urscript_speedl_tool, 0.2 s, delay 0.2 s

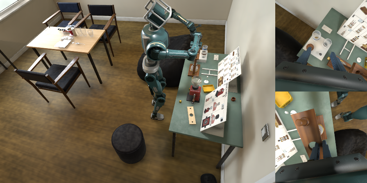R 453 1217 1502, -1 100 1, -95 -1 31, 11. L 531 1202 1712, 50 87 3, 6 0 -100, 64. Base. Camera 2224, -10 76 64, 99 13 0

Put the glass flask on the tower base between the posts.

speedl(in_tool([0.004, -0.002, 0.118, 0.00, 0.00, 0.00]), a=5) # right
rq_move(254) # right
speedl(in_tool([0.000, 0.000, 0.000, 0.00, 0.00, 0.00]), a=5) # left
rq_move(107) # left
set_base([0.000, 0.000, 0.00])
